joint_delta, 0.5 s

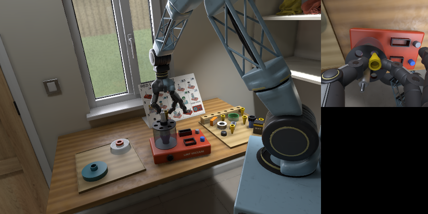R joints 3 24 -29 112 16 48 104, 590 -260 232, 0 0 -100, -81 -58 0, 21, tips 0 -22 176, 30 95 176, 0 22 178, -30 95 176. Torso joints 506. Base. Camera 119 649 699, 44 -80 -40, -89 -44 -10

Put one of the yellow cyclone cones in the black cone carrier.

R509521509511516470486485t500508497i500500500m500486495r500500500 B500500500
